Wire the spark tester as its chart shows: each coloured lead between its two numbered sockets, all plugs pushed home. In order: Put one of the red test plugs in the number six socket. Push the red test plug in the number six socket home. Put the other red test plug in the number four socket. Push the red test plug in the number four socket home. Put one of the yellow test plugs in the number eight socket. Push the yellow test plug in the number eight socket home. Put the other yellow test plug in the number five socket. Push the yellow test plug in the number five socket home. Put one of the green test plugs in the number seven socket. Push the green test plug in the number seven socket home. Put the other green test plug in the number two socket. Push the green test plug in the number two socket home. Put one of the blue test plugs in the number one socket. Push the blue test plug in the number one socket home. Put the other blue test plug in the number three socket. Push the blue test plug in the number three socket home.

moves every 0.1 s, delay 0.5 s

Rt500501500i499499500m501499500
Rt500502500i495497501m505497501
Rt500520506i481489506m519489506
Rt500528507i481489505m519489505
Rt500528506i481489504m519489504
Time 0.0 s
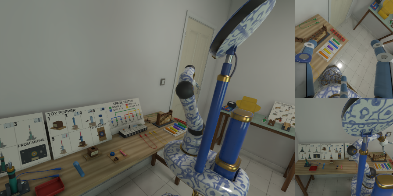C517 R596567560531573561586505449142t500418647i571541647m429541647e554543447

Rt500528502i481489502m519489502
Rt500520500i481489500m519489500
Rt500515499i481489499m519489499
Rt500510497i483490497m517490497
Rt500510496i487493497m513493497
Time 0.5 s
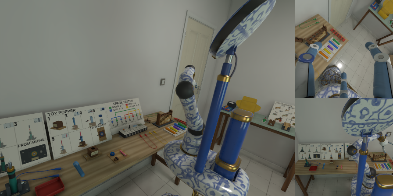C517 R596567560531573561586505449113t500436652i556532651m444532651e554543447

Rt500510495i491495496m509495496
Rt500508495i493496496m507496496
Rt500505497
hold
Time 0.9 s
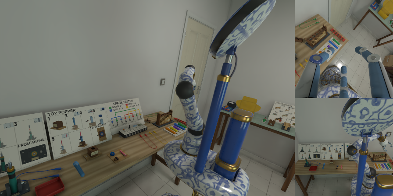C517 R596567560531573561586505449055t500466653i531518652m469518652e554543447

hold
R500501500499498499500
R499502501498495498500
R499504502496492496500e514493497
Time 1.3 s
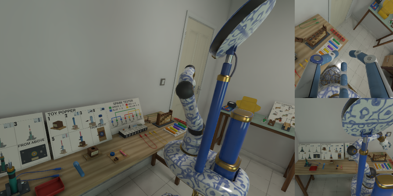C517 R596567560531573561586505449028t500478647i519511647m481511647e554543447

R498506503494489494500e520491497
R497508504493485493500e524489498
R495511505492482491500e527488499
R494514507491478489500e532486501
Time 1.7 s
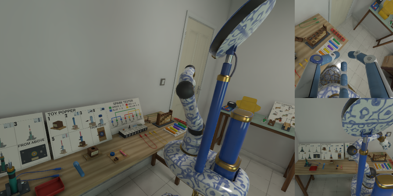C517 R596568560531574560587504451026t500479647i518510647m482510647e554543447

R491517509489475487500e535485506
R488521510488472485500e537485510
R487526507486468481500e536487512
R487529503485463476500e535489514
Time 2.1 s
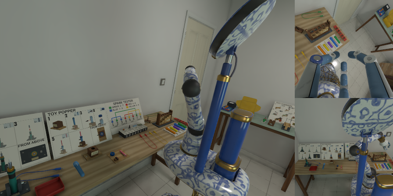C517 R595571561526577559595490471025t500479647i518510647m482510647e565538446

R485531502484460473500e533490518
R482533502484457471500e529490523
R478534503484454468500e525491528
R474534503484451467500e520492531
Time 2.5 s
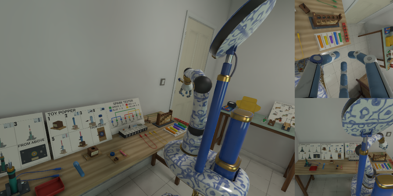C517 R590580565521581554593467514025t500479647i518510647m482510647e579532450

R470534503485448465500e513494534
R466534502486446464500e506495535
R461533500487445463500e499497535
R456531498489444462500e492499533
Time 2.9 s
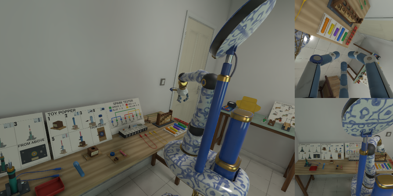C517 R583594566524584549546446570025t500479647i518510647m482510647e592528459

R453530495491444461500e485500529
R451528491493444461500
R449527486495445462500
R449526482497447463500e473504514
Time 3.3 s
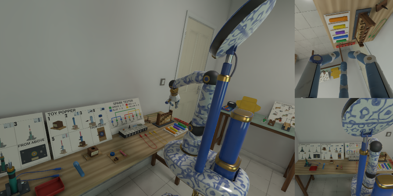C517 R572606567529581551467458585025t500479647i518510647m482510647e595526470

R449524478499449464500e470505508
R450523474501450465500e469506502
R454522471502453467500e471507498
R458520469504457469500e473507494
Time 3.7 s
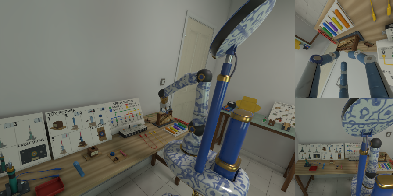C517 R549620564524570567403514521025t500479647i518510647m482510647e587526485

R462518469505461472500e476507492
R468516469506465476500e479506490
R473515471506469479500e482506489
R478513474505473482500e485505489
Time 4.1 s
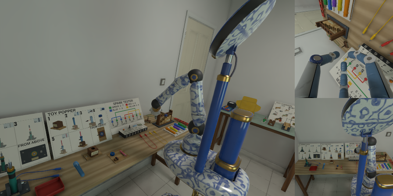C517 R528629554506561579432560458025t500479647i518510647m482510647e574529486

R483511478504478485500e489504490
R487507482504483489500e492503492
R491505487503489493500e494503494
R495503493501494496500
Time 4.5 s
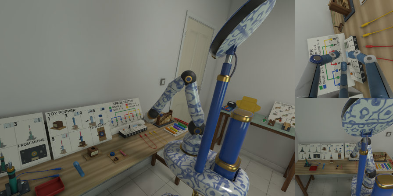C517 R514635543488556582480579442025t500479647i518510647m482510647e566531484

hold
R500500500500499500500
hold
hold
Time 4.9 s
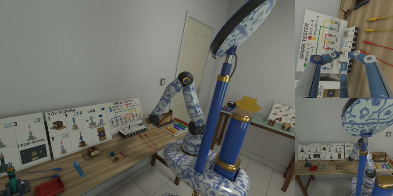C517 R507640533475554580515584448025t500479647i518510647m482510647e560533479

R502513497t500501500m501500500
R503528495t500505498i495497498m505497498
R502545493t500502500i498499500m501499500
R502555495t500504499i496497498m504497498
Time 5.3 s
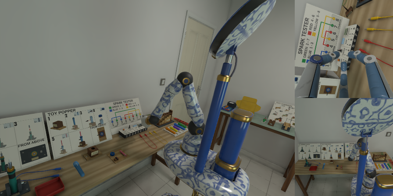C517 R506640533474555580517584448025t500479647i518510647m482510647e560533479

R500550502t500499501i501501501m499501501
R498536508
R499518507
hold
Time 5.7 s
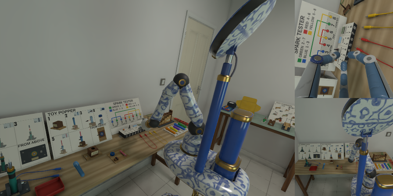C517 R507650531474554580517584449019t500482646i515509646m485509646e549539478

hold
hold
R501502506
R502504512
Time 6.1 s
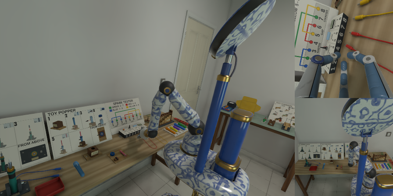C517 R506666533473554580517584449021t500481647i516509646m484509646e534552479

R503508518
R503511521499499500500
R501514518
R500515512
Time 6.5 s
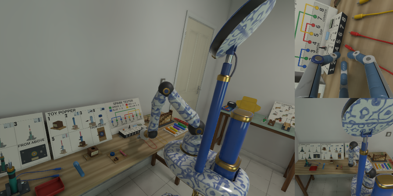C517 R507667534473554580517584449021t500481647i516510647m484509647e533552480

R500513506
R500510503
hold
hold
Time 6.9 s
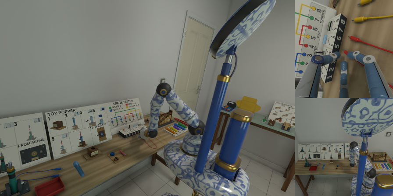C517 R507670541473555579518584448021t500481647i516510647m484510647e531555484

Ri501505501m499505501
Ri502505502
R499503501i502506502m499506502
Ri502507502m499507502
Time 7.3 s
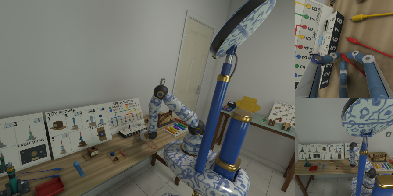C517 R507675543473555579518584448019t500481647i515506645m484506646e528559487

R499504501m499508502
Ri502509503
Rm498509503
Ri503510503m498510503
Ri503511503m498511503
Ri491498500m509498500
Ri484494491m515494492
hold
Ri489499494m510499495
Ri491502497m510502497
Rm510503497
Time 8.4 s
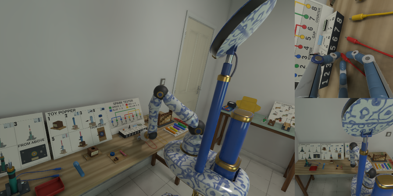C517 R507675543472555579518584448018t500481647i516506646m484506646e527560487

hold
hold
hold
hold
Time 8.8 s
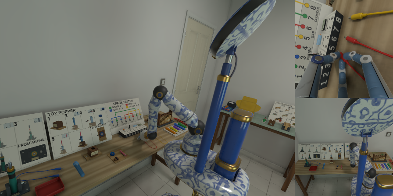C517 R507676543473555579518584448011t500481647i511501643m488501644e527561487

R500497500
R500494500
R500491500
R500490500
R500493500
hold
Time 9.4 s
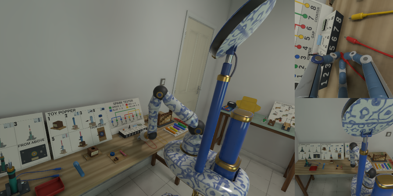C517 R507676543473555579518584448011t500481647i511502643m488502644e527560487

hold
hold
Ri484494490m516494490
hold
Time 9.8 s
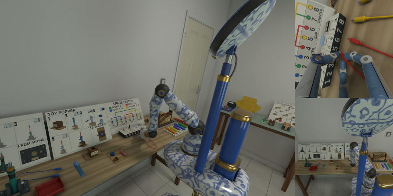C517 R507672543473555579518584448012t500481647i511503644m488504645e529557487

Rm516495491
Ri486498492m516498492
Ri487499493
hold
Ri487500494
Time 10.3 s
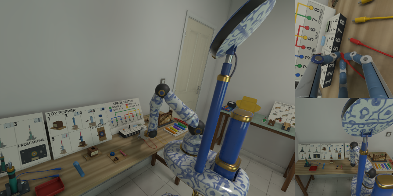C517 R507672543473555579518584448011t500481647i510501643m488501644e530557486

hold
hold
R501487498
R502472496499500499500
R502454496492502496500
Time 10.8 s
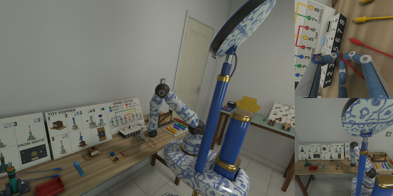C517 R507672543473555579518584448011t500481647i510500642m488501644e530557486

R502444498484504494500
R501444498479504494500
R499449498478503494500
R497452498478503494500
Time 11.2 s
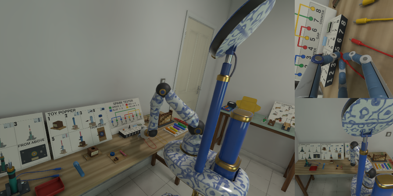C517 R507667542473556579518583448011t500481647i510500642m488501644e534552485

R498451499477504494500e544487510
R500450499476505493500
R500448499474508494500
R499445497472511494500
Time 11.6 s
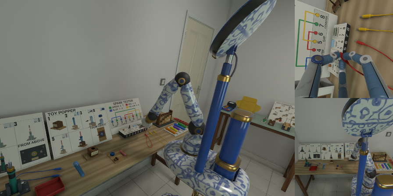C517 R509646541483576563521565427011t500481647i510500642m488501644e564532484

R499444498471514495500
R500446499471515497500
R500447499472517499500
R499448498472518500500
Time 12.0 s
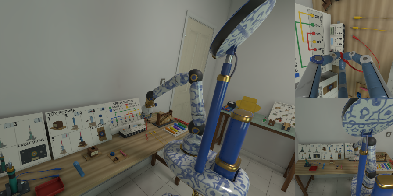C517 R509628539492591540521540411011t500481647i510500642m488501644e576528487

R498449494472518501500
R498451490473518502500
R498459486475520504500
R497470482477522506500
